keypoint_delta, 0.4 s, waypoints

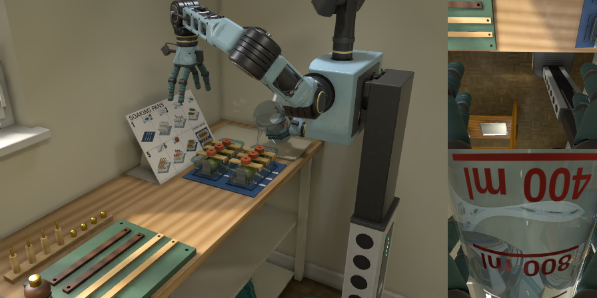R 212 675 1788, -87 -3 49, -36 72 -60, 111, tips 19 -60 130, 19 67 129, -19 69 129, -19 -62 131. L -105 358 1212, 0 100 0, 54 0 84, 112, tips 19 66 131, 19 -66 131, -19 -66 131, -19 66 131. Base. Camera 824, -1 41 91, 100 2 0

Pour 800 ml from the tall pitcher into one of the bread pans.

R500499500493506486508494512t500529502i500455505m500455506r500539503 L501500499499499500499500500 B500500500
